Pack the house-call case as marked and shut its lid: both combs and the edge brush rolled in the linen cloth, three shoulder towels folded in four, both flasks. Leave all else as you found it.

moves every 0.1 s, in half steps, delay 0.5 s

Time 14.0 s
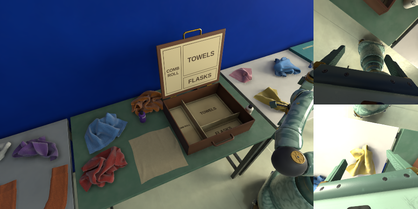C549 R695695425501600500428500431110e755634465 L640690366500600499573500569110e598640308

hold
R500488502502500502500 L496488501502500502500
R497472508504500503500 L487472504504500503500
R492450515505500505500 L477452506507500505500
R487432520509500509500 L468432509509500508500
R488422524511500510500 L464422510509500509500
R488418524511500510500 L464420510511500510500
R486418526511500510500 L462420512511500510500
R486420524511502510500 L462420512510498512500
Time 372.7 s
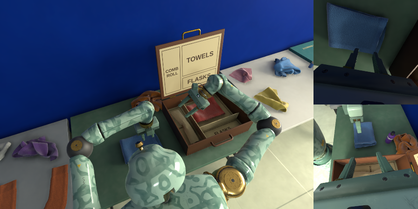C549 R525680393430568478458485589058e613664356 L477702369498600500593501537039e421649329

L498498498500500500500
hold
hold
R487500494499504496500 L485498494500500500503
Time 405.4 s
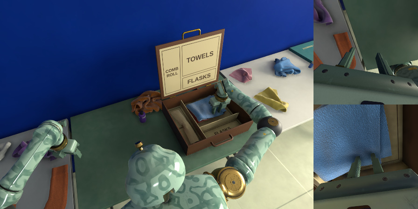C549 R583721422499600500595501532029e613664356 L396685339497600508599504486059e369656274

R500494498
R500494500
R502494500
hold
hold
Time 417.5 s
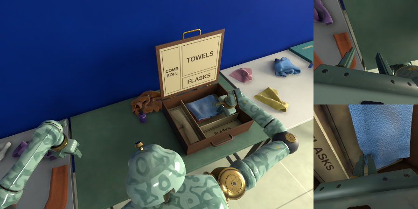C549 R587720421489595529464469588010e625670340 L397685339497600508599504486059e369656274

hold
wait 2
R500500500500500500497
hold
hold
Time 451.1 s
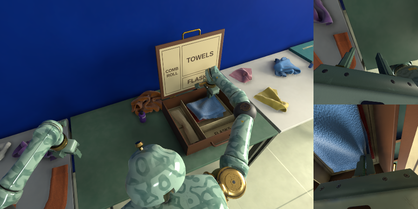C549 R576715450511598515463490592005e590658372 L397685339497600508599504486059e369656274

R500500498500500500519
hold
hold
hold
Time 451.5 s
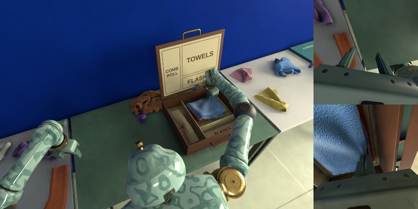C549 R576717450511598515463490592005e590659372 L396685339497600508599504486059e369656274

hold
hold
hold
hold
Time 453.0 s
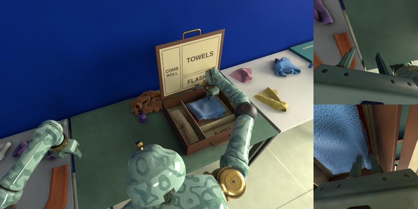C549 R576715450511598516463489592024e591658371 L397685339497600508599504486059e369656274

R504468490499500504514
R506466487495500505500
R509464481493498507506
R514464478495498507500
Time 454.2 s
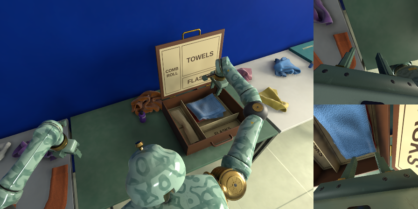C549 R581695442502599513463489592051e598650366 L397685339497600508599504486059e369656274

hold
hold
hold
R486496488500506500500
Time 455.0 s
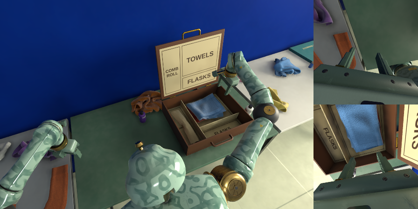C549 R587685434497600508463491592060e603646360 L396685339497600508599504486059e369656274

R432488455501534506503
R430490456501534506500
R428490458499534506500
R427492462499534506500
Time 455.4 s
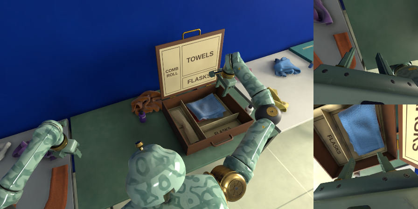C549 R581683430496600509473491596063e606646358 L397685339497600508599504486059e369656274

R427494462499534506504
R425494464499534506500
R424494466499534506500
R424496468501534506500
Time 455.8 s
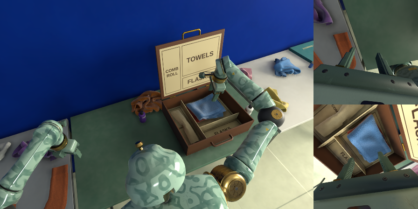C549 R567681420496599511498489599066e608647357 L397685339497600508599504486059e369656274

R422498467501534506500
R420498469501534508500
R418500471502534511503
R413500472502532511500
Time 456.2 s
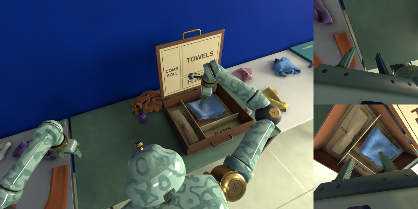C549 R551680412495599512524490597070e604646359 L397685339497600508599504486059e369656274

R411498474503532509500
R410498478503534509500
R412498480502534511500
R414498482502534511500
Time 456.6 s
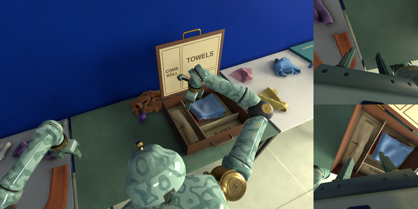C549 R534679406495599514548490587070e598645364 L397685339497600508599504486059e369656274

R417498485502532511503
R421500489502532511500
R424500496505532509500
R426506506505524507500
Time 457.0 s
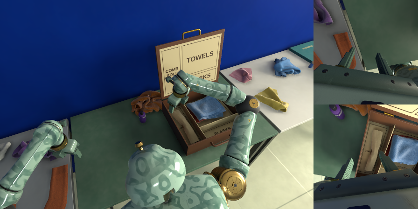C549 R515679401493598518569492572073e586643369 L396685339497600508599504486059e369656274

R428510519505514507500
R427520537503508507500
R427528549505508505500
R440528547505506505500
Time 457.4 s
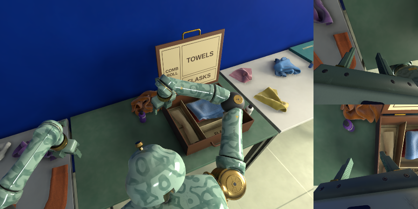C549 R497679398491597522585496553076e571642374 L396685339497600508599504486059e369656274

R458520536503504505500
R481510519
hold
R502498502502500500500
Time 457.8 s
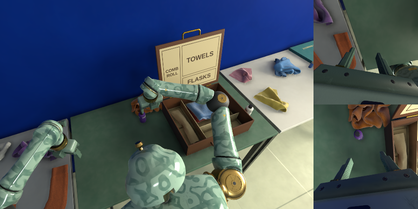C549 R481682402490596525591499541076e556644376 L396685339497600508599504486059e369656274

hold
R502500500
R501510506498500500500
R498522514494500497496
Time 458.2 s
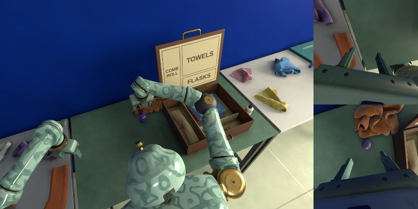C549 R471687409489596527593500537076e546647376 L396685339497600508599504486059e369656274

R493536519490500496500
R490546523488500496494
R494550523489500494500
R495550521489500494500
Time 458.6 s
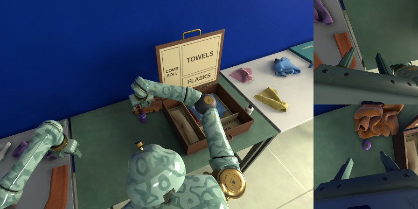C549 R471687410489595528593500537076e546647376 L396685339497600508599504486059e369656274

R496546515488500496500
R496544510490500496500
R497544506
R499542506
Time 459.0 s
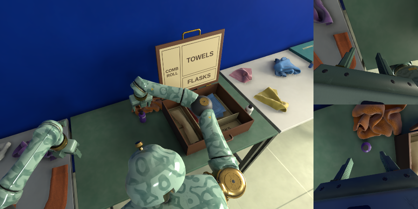C549 R470694414491597522593500537076e542651377 L396685339497600508599504486059e369656274

R499540504
R499540504
R497538504
R500536502
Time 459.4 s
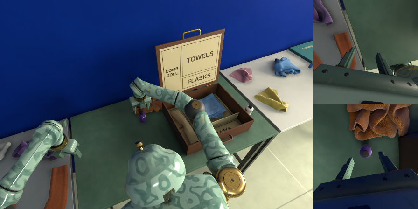C549 R469705417495599513593500537070e535656377 L396685339497600508599504486059e369656274

R500528500
R500520500
R500508500
hold
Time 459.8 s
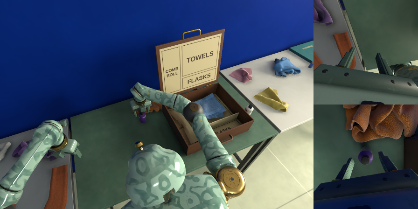C549 R468714419495599513593500537070e535662377 L396685339497600508599504486059e369656274

hold
R502498498500500500460
R502498498500500500460
R500498498500500500460
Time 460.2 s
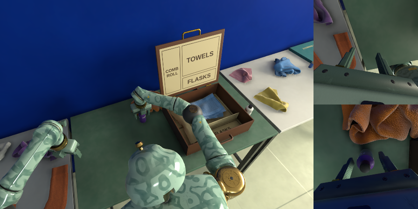C549 R468721419495599513593500537070e534666378 L396685339497600508599504486059e369656274

R500498500500500500460
hold
hold
R500498498
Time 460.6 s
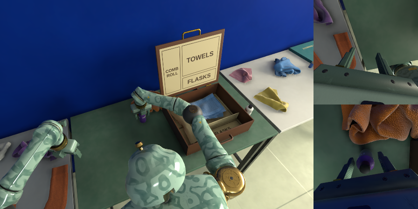C549 R468721419495599513593500537050e534666378 L396685339497600508599504486059e369656274

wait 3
R500486498
R502470498
R503454496
R503444496
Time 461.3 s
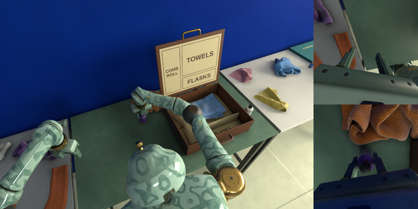C549 R468721419495599513593500537041e534666378 L396685339497600508599504486059e369656274

R503440494
R505442493
R508444491
R510444489
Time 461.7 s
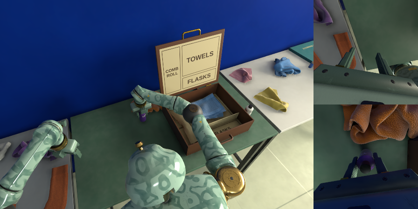C549 R468717419495599513593500537041e534664378 L396685339497600508599504486059e369656274

R523442481
R539442472
R561444459
R577448449
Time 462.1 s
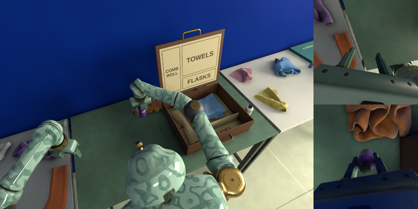C549 R469705418495599513593500537041e535657377 L396685339497600508599504486059e369656274

R583466450
R582482458
R583494465
R586496467
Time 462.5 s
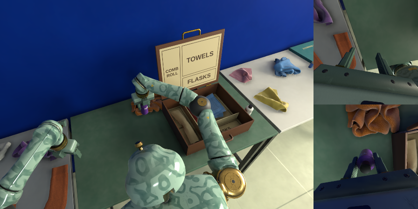C549 R475693414495599513593500537041e541650376 L396685339497600508599504486059e369656274

R590498470
R595500473
R599500475
R599500475
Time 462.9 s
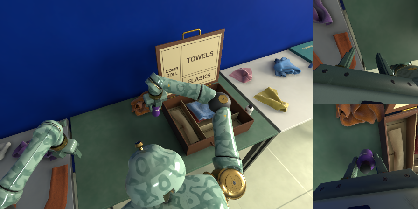C549 R492687404495599513593500537041e561645376 L396685339497600508599504486059e369656274

R601500478
R600500480
R598498481
R594500483
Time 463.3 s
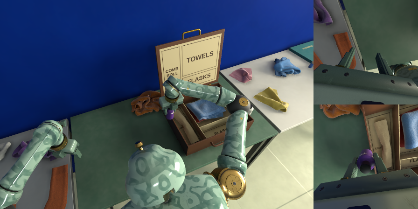C549 R512687398495599513593500537041e580647373 L396685339497600508599504486059e369656274

R592500484
R587500486
R581502487
R575504490
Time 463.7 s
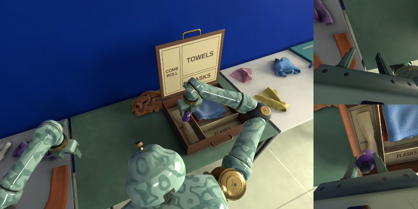C549 R533687394495599513593500537041e600650364 L396685339497600508599504486059e369656274

R572516491
R570530491
R566542490
R554548492
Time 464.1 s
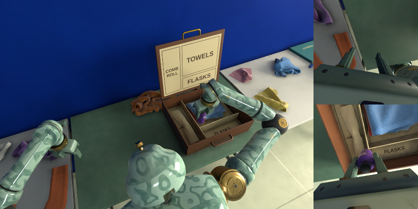C549 R552687391495599513593500537041e614655353 L397685339497600508599504486059e369656274

R533548495
R516546499
R506544499
R500542498
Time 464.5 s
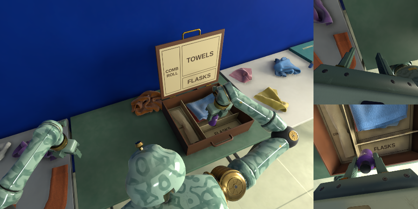C549 R567692389495599512593500537041e623663343 L397685339497600508599504486059e369656274

R500544500
R500544500
R500534498
R500524498
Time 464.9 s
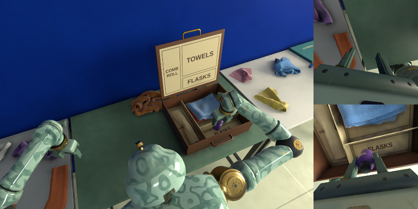C549 R573702388495599512593500537041e627670336 L396685339497600508599504486059e369656274

hold
R500502498
hold
hold
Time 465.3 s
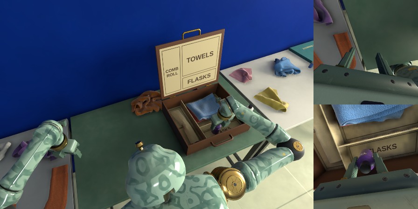C549 R573712388495599512593500537041e628672334 L397685339497600508599504486059e369656274

R500502500
R500506500
R498510498
R499512496
R499514496
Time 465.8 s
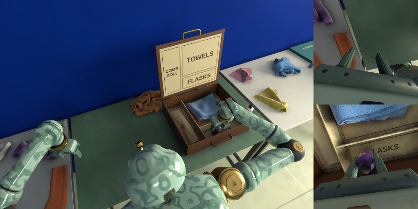C549 R573714388495599512593500537041e628672333 L397685339497600508599504486059e369656274

R498512498
R498510498
R500508498
hold
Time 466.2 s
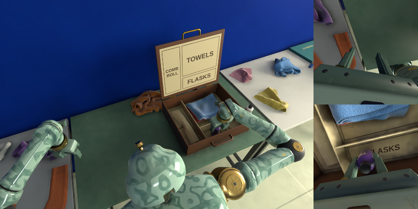C549 R573716388495599512593500537041e628673333 L397685339497600508599504486059e369656274

R500500498
hold
hold
R500502498e498506500
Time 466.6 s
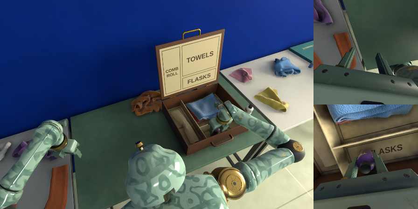C549 R573719387495599512593500537041e629673333 L396685339497600508599504486059e369656274

R500504498e498508500
hold
hold
hold
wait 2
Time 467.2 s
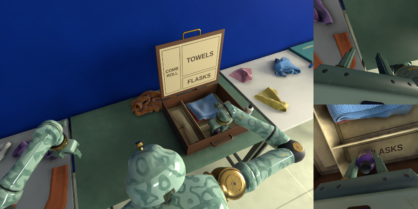C549 R573719387495599513593500537041e629673332 L396685339497600508599504486059e369656274

hold
R500502500500500500523
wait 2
R500498498
hold
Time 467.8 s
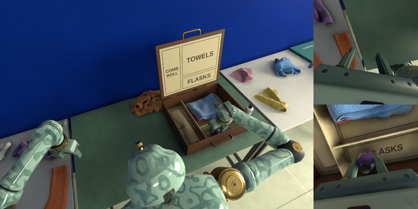C549 R573719387495599513593500537041e629674332 L396685339497600508599504486059e369656274

hold
hold
R500484498
R501468496
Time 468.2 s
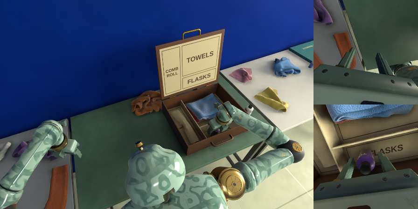C549 R573720387495599513593500537064e629674333 L396685339497600508599504486059e369656274

R501450494
R503440494
R503436496
R501440496
R501446496
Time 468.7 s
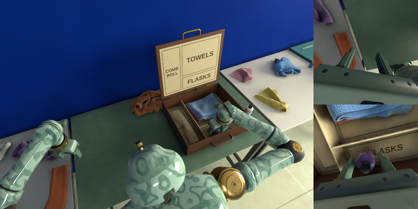C549 R573719387495599513593500537064e629674332 L397685339497600508599504486059e369656274

R500450498
R500458498500496502500
R498464500500490502497 L502498500502498498497
R494468499499482504500 L506498503505494497500
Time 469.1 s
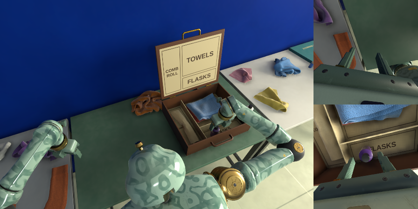C549 R573707386495599513593500537064e628672334 L397685339497600508599504486059e369656274

R488470500501472506500 L507498507505490497496
R482472501503468509500 L513498510507488497500
R477474502503468509495 L516498513507488497500
R471476502501468508500 L520500515507490497500
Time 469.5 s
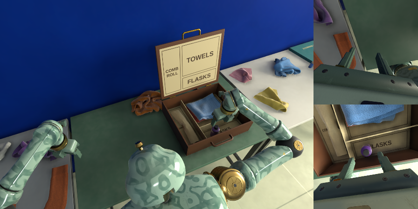C549 R573696386494599513592500538064e627670336 L396685339497600508599504486059e369656274

R469478501501468508500 L521500518507490497495
R467480501501468508500 L523500520509490495500
R465482501503468509495e488482514 L525498520509490495500
R464484500503468509500e488482512 L525498522507488497500
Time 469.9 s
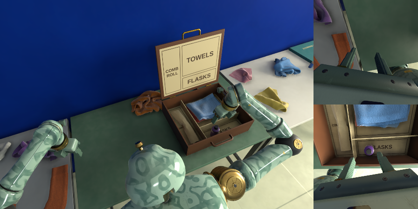C549 R570690386488599512584504555061e626668338 L398685340498599512600503493054e369657274

R465486501503468509500e488484512 L525498522507488497496
R468490499503468509500 L525500522507490495500
R468490499504468511497 L525498522507490495500
R468490497506470513500 L525498522507492497500
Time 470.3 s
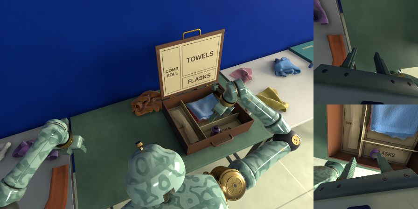C549 R564685387480598508568508573056e624665341 L403685344499599517600500501049e369657277

R468492497508472515500 L526500524507494495500
R468494497510474516500 L524502526507492495500
R466494497510472516500 L524504526505492495496
R466492495510472516500 L528506529505494495500
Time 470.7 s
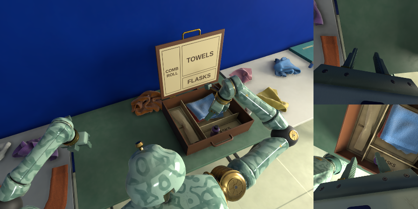C549 R556682387472596504547510587051e622662344 L408685349501598521600497509045e371656281

R464492494509472518496 L528506531507494495495
R464494494509472518500 L529506533507492495500
R464494494508472515500 L529508533507492495500
R463494492508472515500 L529510535507494495500
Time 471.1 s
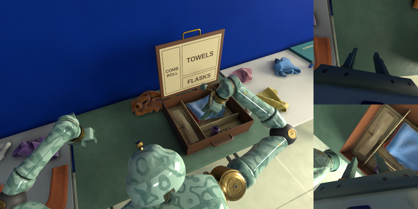C549 R549681387462592502527509596048e621661345 L413685355502597526599494515045e372656286

R463494492510472516500 L529508537507494495500
R463494492509472518500 L531510537507492495500
R463494492509474518496 L532510538507492495497
R463496490510474516500 L532510540507494495500
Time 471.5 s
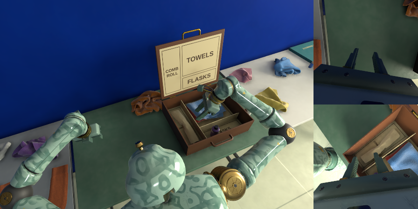C549 R542679386451587499505504600044e620662346 L419686362504595530597490520040e375657292

R463496488510472516500 L530510539507494495500
R469496491506478513500e492492509 L525510532505494497500e518518529
R477496494505484509500 L519506523504496499500e515514523
R488498496503492505500 L510502512502498498500
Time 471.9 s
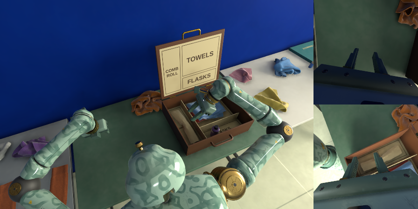C549 R533678385442581493483497599044e619661349 L425689370506594534596485525040e378658298

hold
hold
hold
R500498498
